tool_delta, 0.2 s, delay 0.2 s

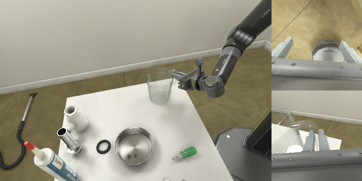R 139 541 597, -53 34 77, 83 3 56, 9. L 503 532 -241, 0 100 0, -82 0 58, 110. Camera 640, -7 73 68, 100 9 0

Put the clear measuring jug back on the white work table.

R499500501501500500527 L500500500500500500500
